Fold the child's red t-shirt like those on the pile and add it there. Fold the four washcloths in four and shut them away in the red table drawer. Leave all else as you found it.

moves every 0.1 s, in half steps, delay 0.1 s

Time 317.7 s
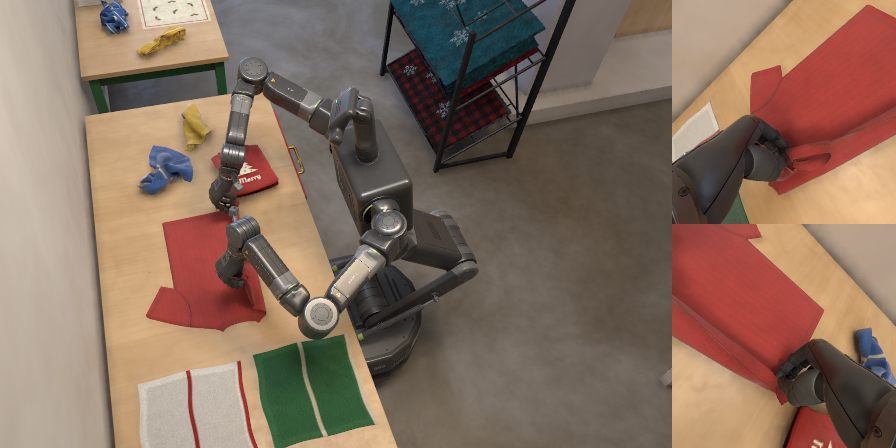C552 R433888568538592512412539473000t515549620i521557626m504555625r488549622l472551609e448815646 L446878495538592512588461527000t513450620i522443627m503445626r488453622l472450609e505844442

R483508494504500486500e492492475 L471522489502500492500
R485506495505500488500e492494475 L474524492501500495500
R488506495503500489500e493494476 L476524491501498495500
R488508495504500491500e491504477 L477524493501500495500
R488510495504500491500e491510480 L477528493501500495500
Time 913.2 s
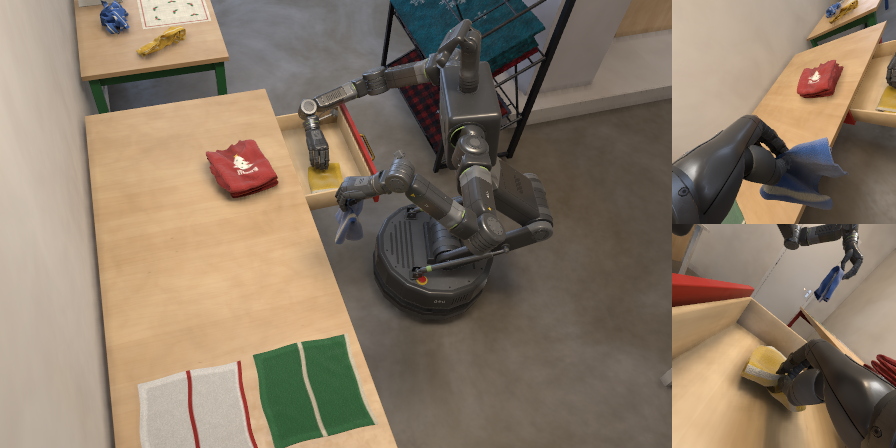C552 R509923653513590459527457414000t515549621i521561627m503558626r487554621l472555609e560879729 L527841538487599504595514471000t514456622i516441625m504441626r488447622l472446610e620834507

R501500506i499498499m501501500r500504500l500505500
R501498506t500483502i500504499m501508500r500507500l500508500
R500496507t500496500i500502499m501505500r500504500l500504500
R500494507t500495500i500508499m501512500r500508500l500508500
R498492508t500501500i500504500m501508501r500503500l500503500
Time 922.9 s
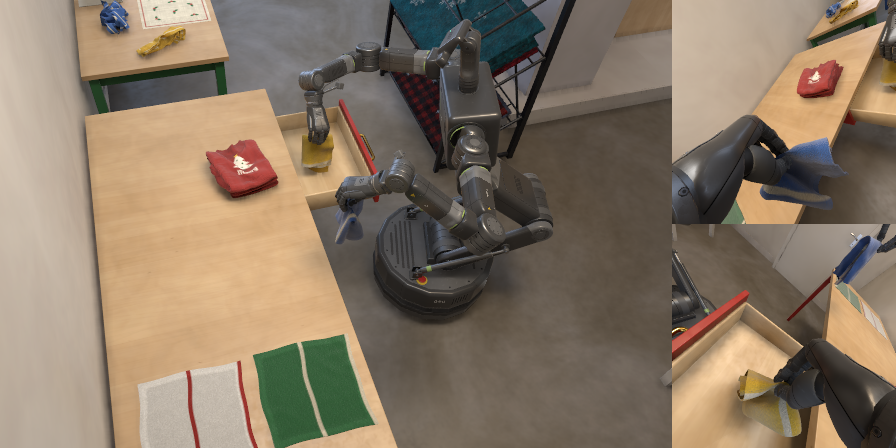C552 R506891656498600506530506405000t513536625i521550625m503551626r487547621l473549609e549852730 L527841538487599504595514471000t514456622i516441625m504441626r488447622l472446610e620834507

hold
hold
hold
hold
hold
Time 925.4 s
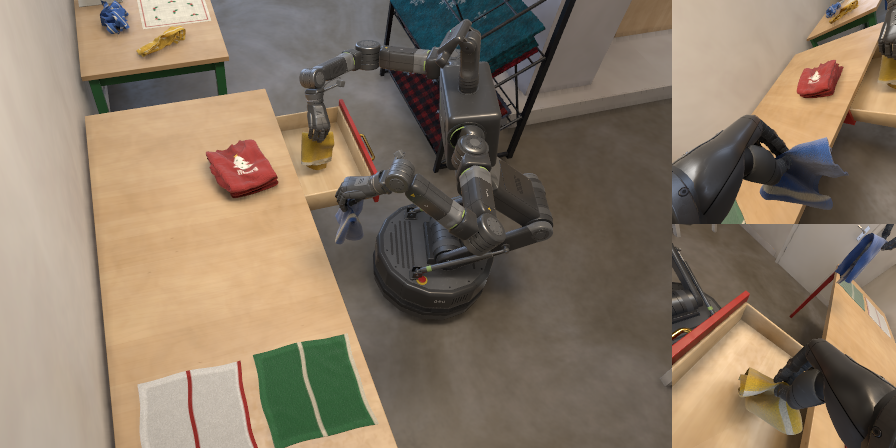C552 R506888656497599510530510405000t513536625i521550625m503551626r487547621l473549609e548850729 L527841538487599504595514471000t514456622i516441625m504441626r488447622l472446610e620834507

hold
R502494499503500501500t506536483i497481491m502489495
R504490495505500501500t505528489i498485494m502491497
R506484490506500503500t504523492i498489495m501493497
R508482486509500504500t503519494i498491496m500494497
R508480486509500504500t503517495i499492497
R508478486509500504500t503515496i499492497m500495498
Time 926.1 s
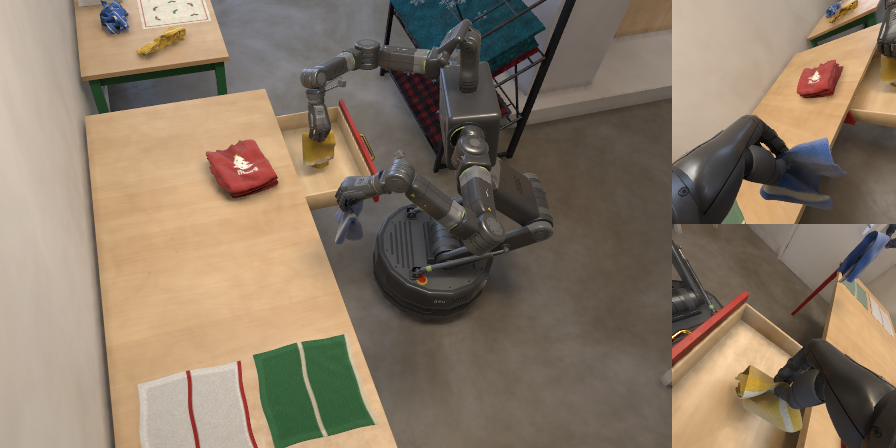C552 R507886654495599515530516406001t513535625i521551626m504551626r487547621l473549609e547846726 L527841538487599504595514471000t514456622i516441625m504441626r488447622l472446610e620834507

R507478484509500504500t503514496i499493497
R507478484509500504500t503513496
R505482488508500502500t503513497
R505486493505500501500m501496498
R503492498503500501500t503513497i499496499
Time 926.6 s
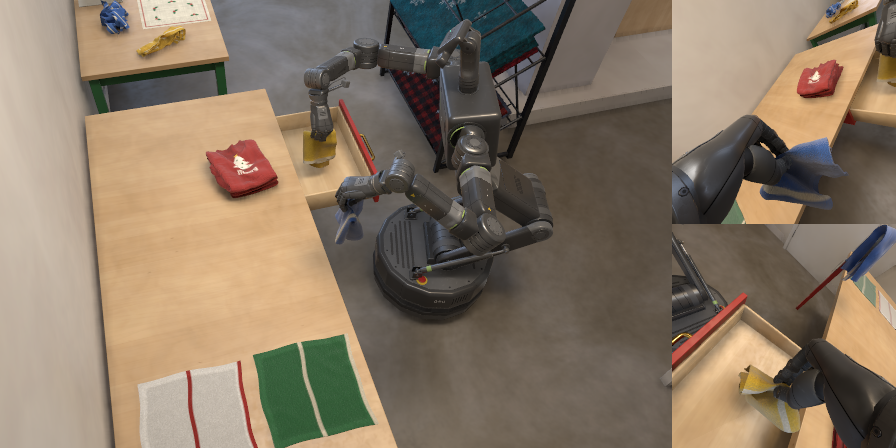C552 R508881650493597522529523407001t513534626i522549625m503551626r487547621l473549609e545843723 L527841538487599504595514471000t514456622i516441625m504441626r488447622l472446610e620834507

hold
hold
R503498501
hold
Rt503512497
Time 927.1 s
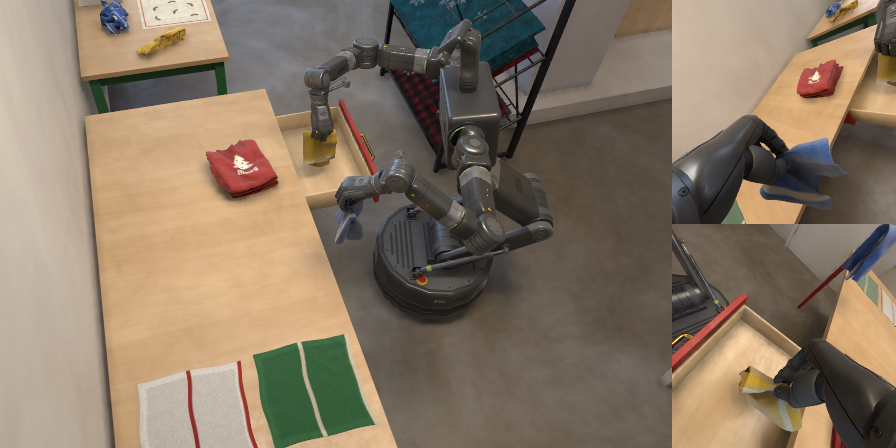C552 R508881650492597523529524407001t513534626i521549625m504551626r487547621l473549609e545842722 L527841538487599504595514471000t514456622i516441625m504441626r488447622l472446610e620834507

hold
hold
hold
hold
hold
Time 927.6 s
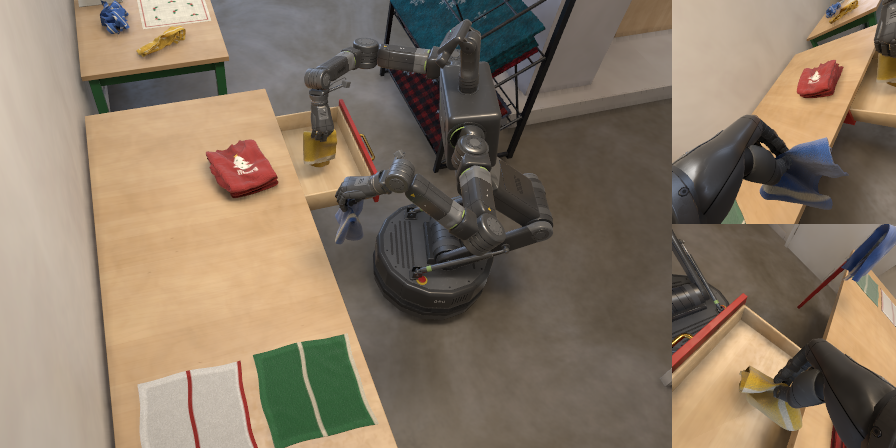C552 R508881650492597523529524407001t513534626i521549625m504551626r487547621l473549609e545842722 L527841538487599504595514471000t514456622i516441625m504441626r488447622l472446610e620834507

hold
hold
hold
hold
hold
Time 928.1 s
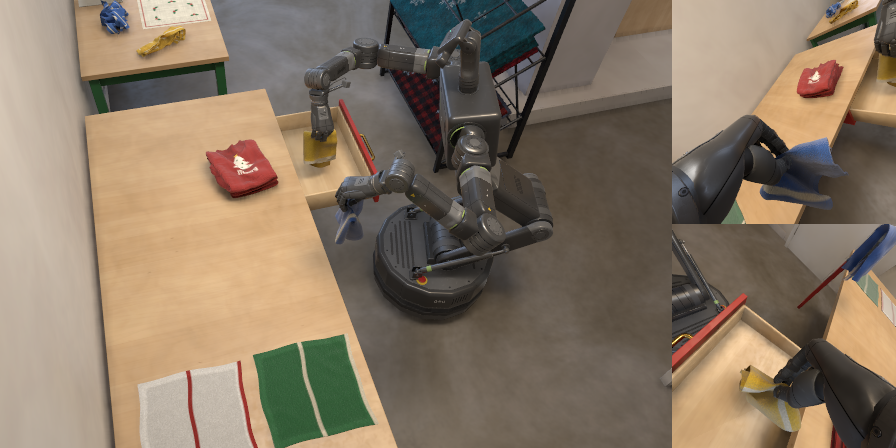C552 R508881650492597523529524407001t513534626i521549625m504551626r487547621l473549609e545842722 L527841538487599504595514471000t514456622i516441625m504441626r488447622l472446610e620834507

hold
hold
hold
hold
hold
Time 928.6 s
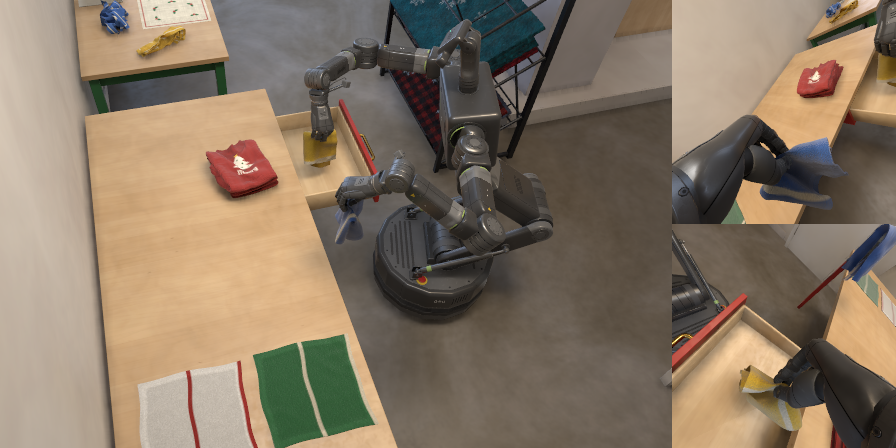C552 R508881650492597523529524407001t513534626i521549625m504551626r487547621l473549609e545842722 L527841538487599504595514471000t514456622i516441625m504441626r488447622l472446610e620834507

hold
hold
hold
hold
hold
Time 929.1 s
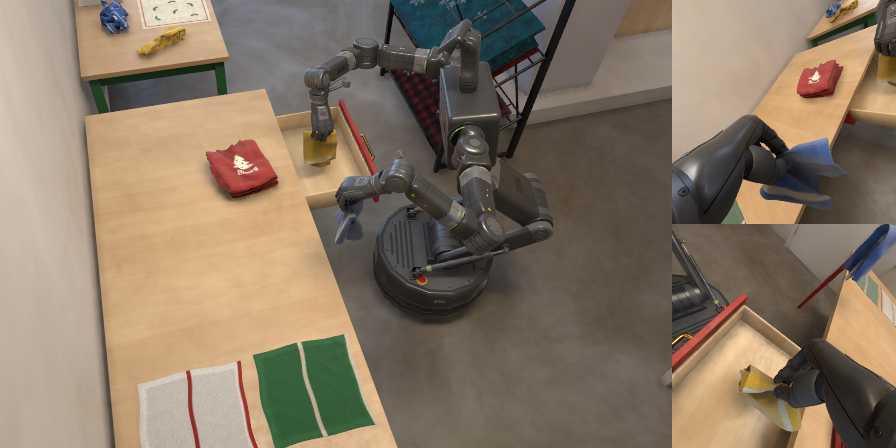C552 R508881650492597523529524407001t513534626i521549625m504551626r487547621l473549609e545842722 L527841538487599504595514471000t514456622i516441625m504441626r488447622l472446610e620834507

hold
hold
hold
R498498517
R495498535t503516496i499493498m500495498
R492498558t503521493i499490496m500493497e512496537
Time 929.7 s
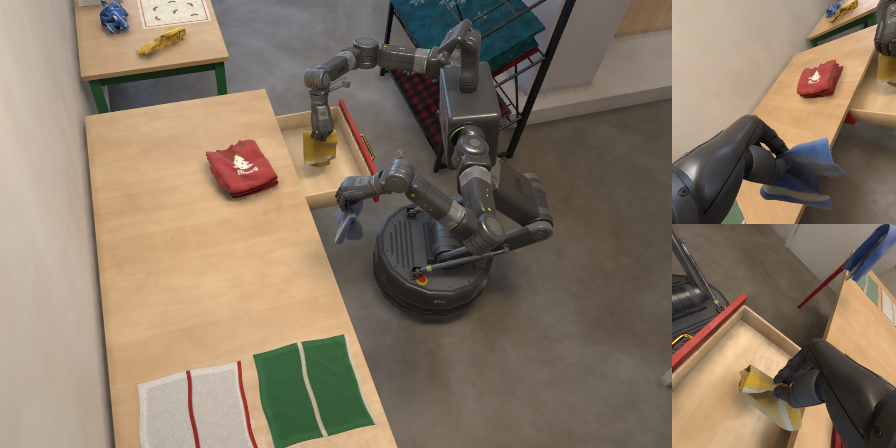C552 R508881651492597523529524408001t513534626i521549625m504551626r487547621l473549609e545842722 L527841538487599505595514471000t514456622i516441625m504441626r488447622l472446610e620834507

R490500571t504522493e516496544
R487500577e517498545
R486504575e517502541
R484504572
R483504570
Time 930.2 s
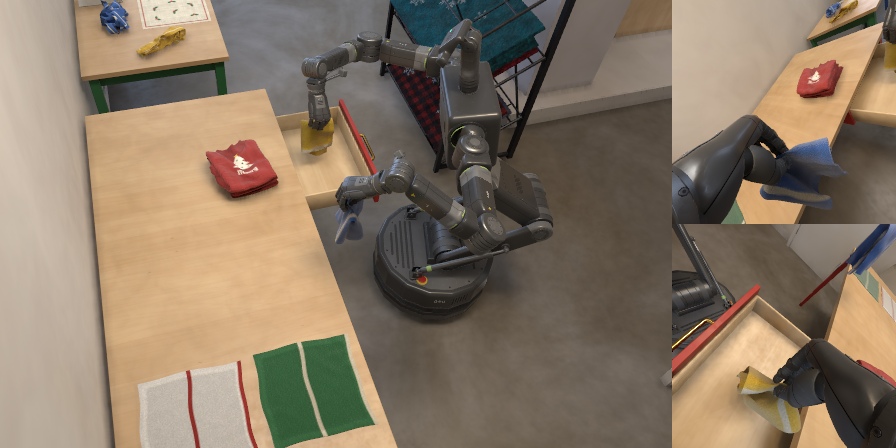C552 R505881667492597523529524407001t513535626i522550626m503551627r487547621l473549609e549842733 L527841538487599504595514471000t514456622i516441625m504441626r488447622l472446610e620833507

R482506573503500501500
R481508574504500500500
R480510569505500501500
R483514558
R492520537504500502500
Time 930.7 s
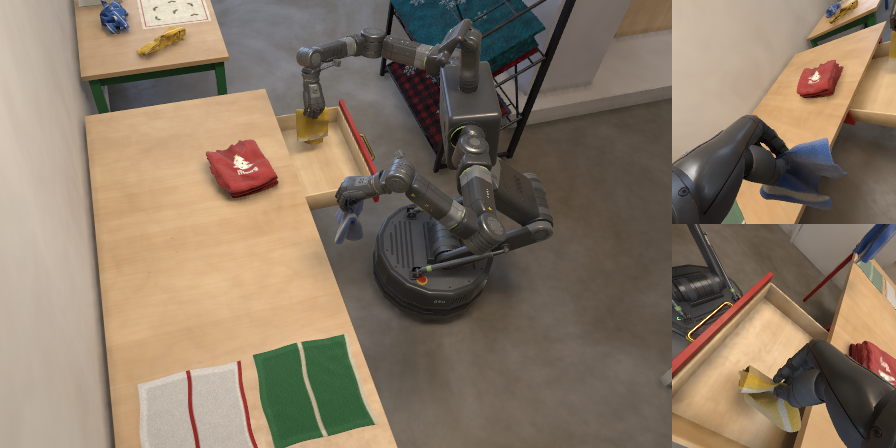C552 R500884684492597525529526408000t513535626i522550626m503551627r487547621l473549609e552843740 L527841538487599504595514471000t514456622i516441625m504441626r488447622l472446610e620833507

R497526515505500501500
R502532499506500503500
R504534491506500503500
R507532484
R510524478e495506491
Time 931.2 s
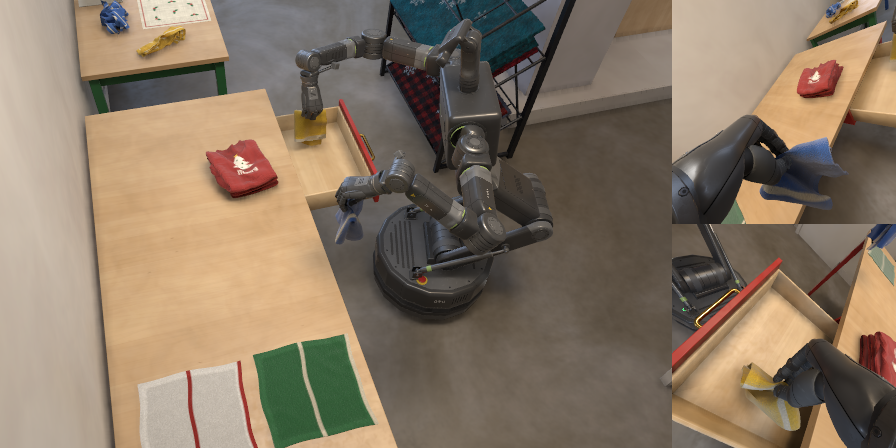C552 R498891688491595529529530409000t513535626i522550626m503551627r487547621l473549609e553846741 L527841538487599505595514471000t514456622i516441625m504441626r488447622l472446610e620833507

R512520470e494504490
R515516461
R516514456
R516514456
R517518458
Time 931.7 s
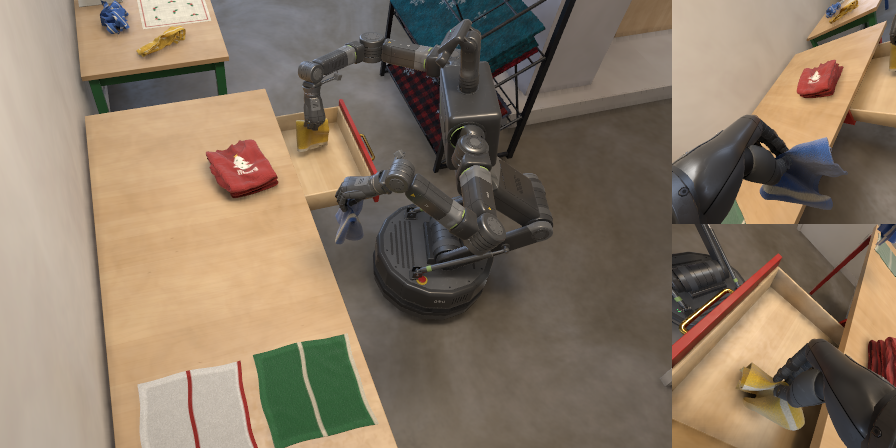C552 R501896680490595530529531409000t513535626i522550626m503551627r487547621l473549609e552848738 L527841538487599504595514471000t514456622i516441625m504441626r488447622l472446610e620834507

R516518460497500499500
R516518460
R515518461497500499500
R515520461497500499500
R515520461
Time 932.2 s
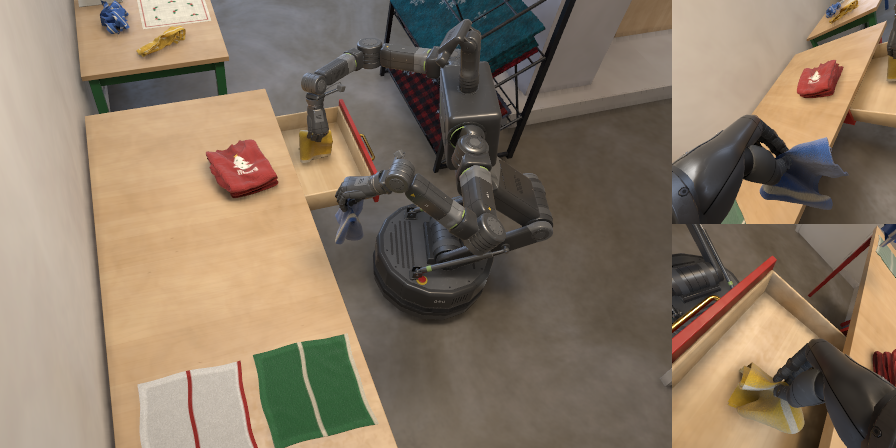C552 R505902668491595528529530409000t513535626i522550626m503551627r487547621l473549609e550852732 L527841538487599504595514471000t514456622i516441625m504441626r488447622l472446610e620834507

R515518461497500499500
R515518461497500499500
R512516470
R508510479498500501500
R505504488e496498493
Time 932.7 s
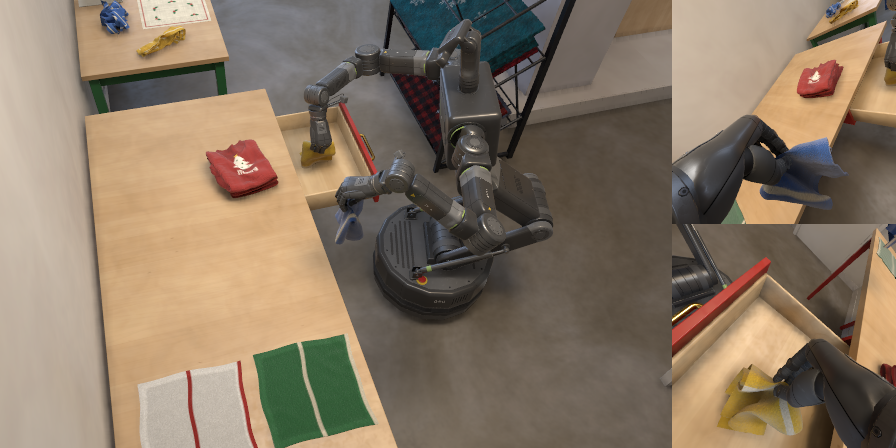C552 R508906660492596527529528409000t513535626i522550626m503551627r487547621l473549609e549855728 L527841538487599504595514471000t514456622i516441625m504441626r488447622l472446610e620834507

hold
hold
hold
hold
hold
hold
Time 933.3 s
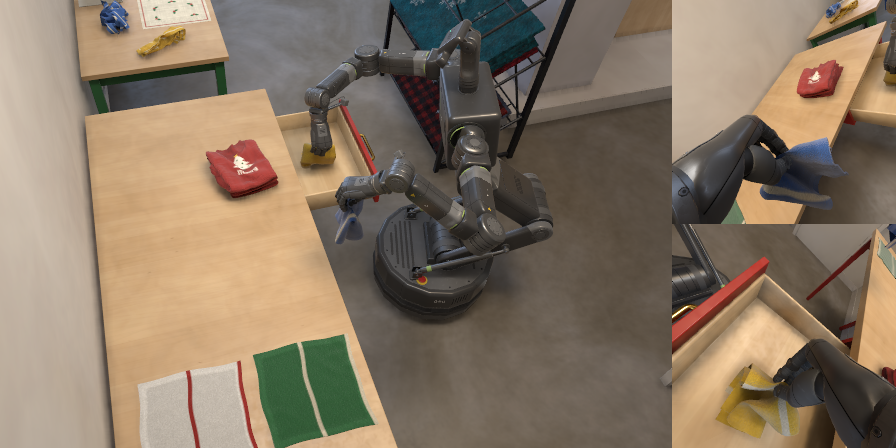C552 R508907658491596526529528408000t513535626i522550626m503551627r487547621l473549609e548854728 L527841538487599504595514471000t514456622i516441625m504441626r488447622l472446610e620834507

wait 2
R506502494499498498500
R511504487497496499500
R515510475497494499500
R517512469495494499500
R521516465495492499500
R522518466495492499500
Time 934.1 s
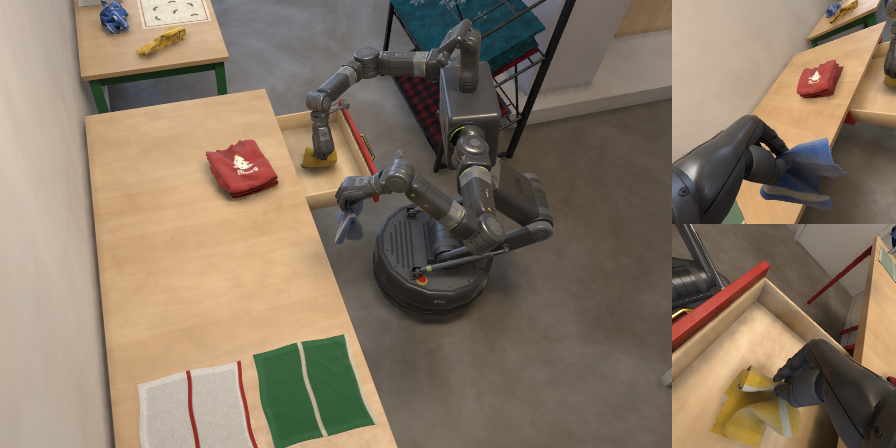C552 R510909653491597524532526409000t513535626i522550626m503551627r487547621l473549609e548856725 L527841538487599504595514471000t514456622i516441625m504441626r488447622l472446610e620834507

R522518466495492499500
R520518467495492499500
R519518468492494498500
R519520468491496496500
R520520470488498495500
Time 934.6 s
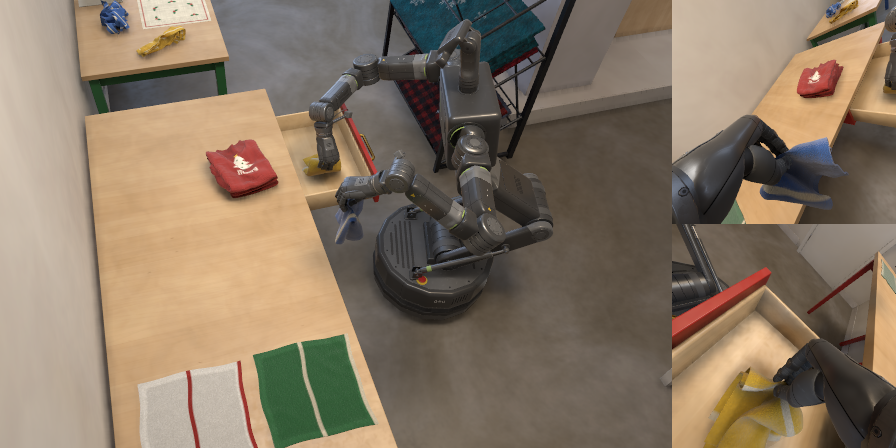C552 R515914645492598519539521410000t514535626i523550626m503551627r487547621l473549609e548861721 L527841538487599504595514471000t514456622i516441625m504441626r488447622l472446610e620834507

R520522470488500495500
R519522473488500495500
R519522473488500495500
R517520478491500496500
R513516483494500497500e503510494
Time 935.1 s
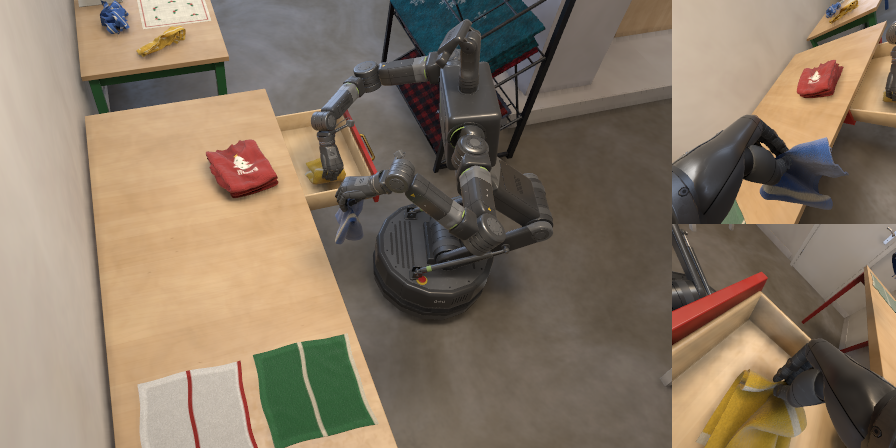C552 R520920636496600509540509409000t514535626i523550626m503551627r487547621l473549609e550868718 L527841538487599504595514471000t514456622i516441625m504441626r488447622l472446610e620834507

Re500500496
R503500498497500499500
Rt503521493
hold
hold
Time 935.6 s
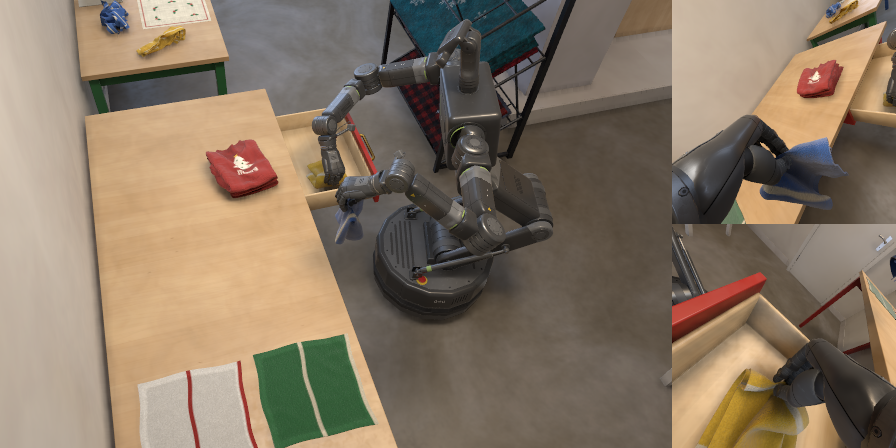C552 R521922634497600506540507409000t514536626i523550626m503551627r487547621l473549609e550868717 L527841538487599504595514471000t514456622i516441625m504441626r488447622l472446610e620834507

R501498502t503519494i498490496m501494497r500501500
Rt502512496i498497498m501499498r500505500l499505500
Rt502504498i499507501m501504498r500508500l499508500
Rt501500499i499509501m501506499r500510500l500510500
Rt502499499i499505499m501505499l501506500
Ri499502498l500504500
Ri500500499
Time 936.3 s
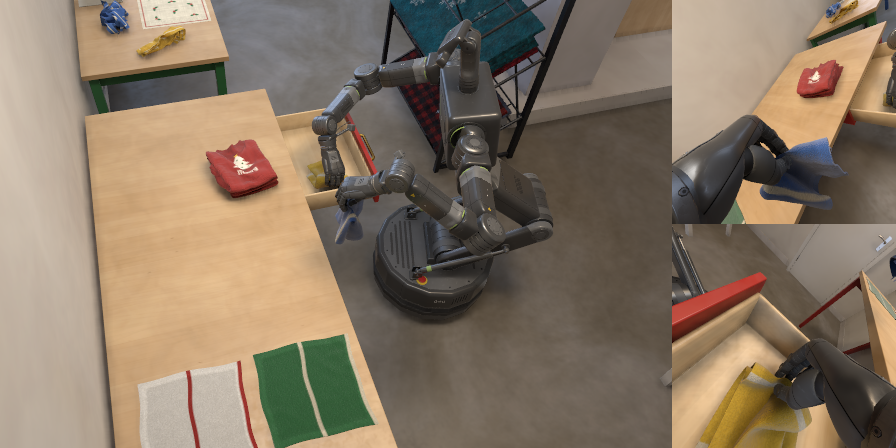C552 R521922634497600506540507409007t515536625i521558626m504557626r487557621l473559609e550868717 L527841538487599504595514471000t514456622i516441625m504441626r488447622l472446610e620834507

Rm500499500l500501500
Rt500497500i500503500m500502500r500503500l500503500
R502496499i500502500
hold
Rl500501500
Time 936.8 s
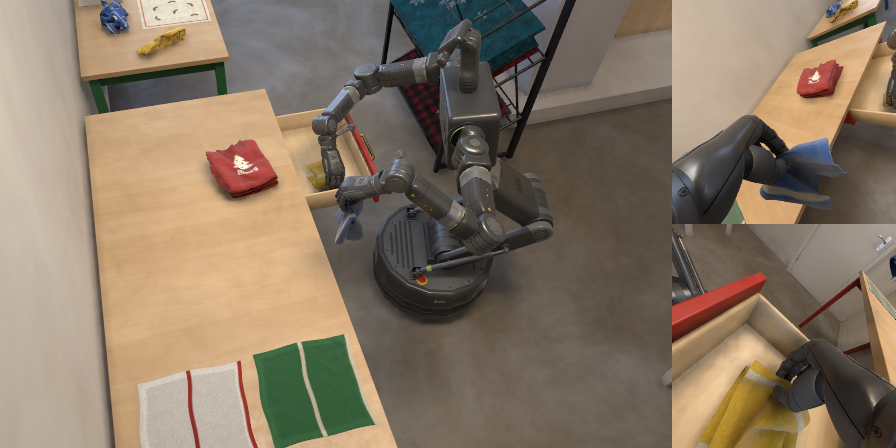C552 R521922634497600506540507409011t515534624i521560625m504560625r487560621l472562609e550868717 L527841538487599504595514471000t514456622i516441625m504441626r488447622l472446610e620834507

Rt500496500i500504500m500504500r500504500l500504500
R503496501
R503494501t500495500i500505500m500505500r500505500l500505500
Rt500496500m500504500
R502494499t500495500i500504500m500505500r500505500l500505500
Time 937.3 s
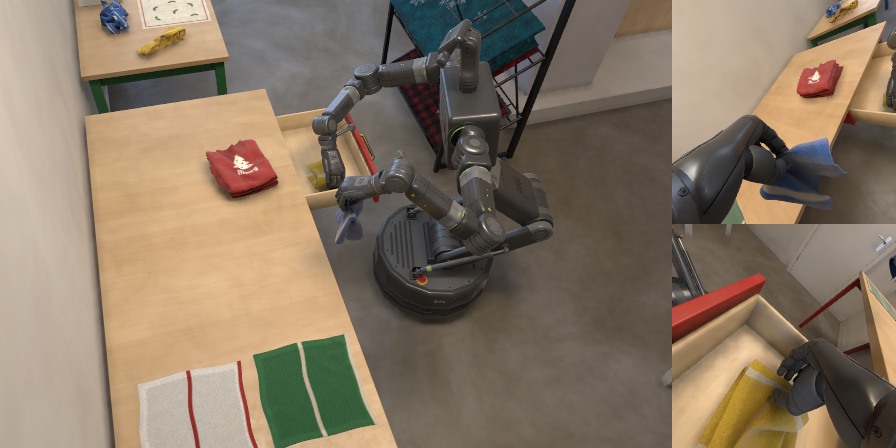C552 R521922634497600506540507409020t515529624i521565625m504564625r487565621l472567609e550868717 L527841538487599504595514471000t514456622i516441625m504441626r488447622l472446610e620834507

R502494499
R502492499t500496500i500505500m500504500r500505500l500505500
R503492501t500496500m500503500
R503490501t500495500i500505500m500504500r500504500l500504500
R501488502m500504500r500503500l500503500
